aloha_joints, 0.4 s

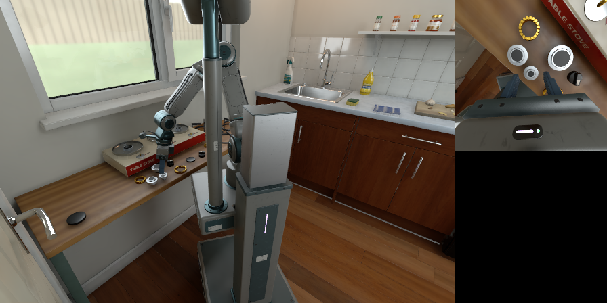R joints 0 28 79 137 -47 35 29, 178 341 66, 1 19 -98, 100 -8 -1, 52. Torso joints 428. Base. Camera -701 273 605, 85 -23 -48, -26 -97 0
[-0.007, 0.482, 1.387, 2.391, -0.815, 0.616, 0.506, 0.47, 0.428, 0.000, 0.000, 0.000]

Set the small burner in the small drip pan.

[-0.087, 0.488, 1.290, 2.406, -0.870, 0.567, 0.553, 0.47, 0.428, 0.000, 0.000, 0.000]
